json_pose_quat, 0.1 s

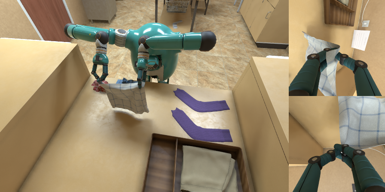R 472 -233 292, 70 1 -71, -1 100 0, 0, tips 0 1 141, 12 1 144, -12 0 144. L 478 9 289, 72 1 -70, 70 0 72, 0, tips 0 2 141, 12 -4 144, -12 -5 145. Base. Camera 1015 179 878, -62 -17 -77, -21 98 -5
{"right": {"position": [0.472, -0.233, 0.292], "rotation": [0.381, -0.003, 0.925, 0.002], "gripper": 0.000, "thumb": [0.000, 0.001, 0.141], "index": [0.012, 0.001, 0.144], "middle": [-0.012, 0.000, 0.144]}, "left": {"position": [0.478, 0.009, 0.289], "rotation": [0.273, 0.651, 0.652, 0.276], "gripper": 0.000, "thumb": [0.000, 0.002, 0.141], "index": [0.012, -0.004, 0.144], "middle": [-0.012, -0.005, 0.145]}, "base": [0.000, 0.000, 0.000]}

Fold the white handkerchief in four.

{"right": {"position": [0.488, -0.235, 0.275], "thumb": [0.000, 0.014, 0.133], "index": [0.012, -0.011, 0.138], "middle": [-0.012, -0.010, 0.138]}, "left": {"position": [0.494, 0.007, 0.271], "rotation": [0.272, 0.651, 0.652, 0.276], "thumb": [0.000, -0.010, 0.134], "index": [0.012, 0.008, 0.138], "middle": [-0.012, 0.008, 0.138]}}
